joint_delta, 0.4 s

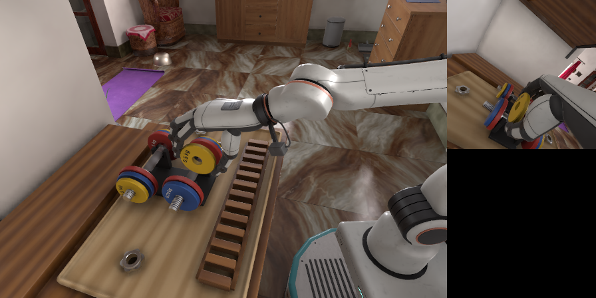R joints 5 -19 115 -34 34 21, 606 -78 179, 33 -12 -94, 88 -31 35, 89, tips 33 26 179, 33 126 179, 6 146 178, -18 148 173, -42 151 143. Torso joints 221. Base. Camera 543 379 596, 2 -76 -65, -100 1 -4

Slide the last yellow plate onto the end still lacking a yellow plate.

R375566484166484879485t501516498i499484500m500500500r500500500l500500500 B500500500
